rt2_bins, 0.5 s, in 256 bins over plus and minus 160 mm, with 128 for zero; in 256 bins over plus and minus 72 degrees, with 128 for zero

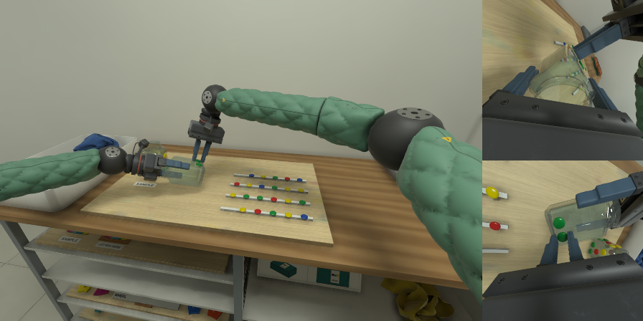R 749 384 932, -21 27 -94, -55 76 34, 19. L 700 425 898, 55 -76 -34, -43 -61 66, 100. Camera 149 37 1264, 85 27 -45, 31 -95 0

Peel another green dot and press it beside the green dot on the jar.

0 128 129 127 128 128 128 187 127 128 128 128 128 128 47
